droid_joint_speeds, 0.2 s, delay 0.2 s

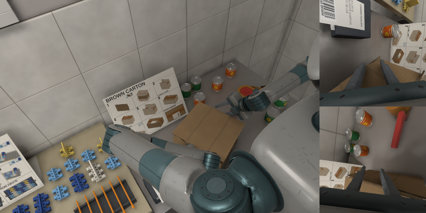R joints 54 53 -100 131 5 -69 -4, 511 -210 137, 63 13 -76, -75 -15 -65, 49. L joints 68 16 -133 130 12 -102 52, 427 103 104, 65 5 -76, 74 15 65, 50. Torso joints 871. Base. Camera -11 376 1077, 59 -27 -76, -52 -85 -10

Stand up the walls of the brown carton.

[0.14, 0.04, 0.03, 0.10, 0.28, -0.05, -0.10, 0.61, 0.06, 0.05, 0.06, 0.08, 0.11, 0.04, -0.03, 0.61, 0.001, 0.000, 0.000, 0.00]
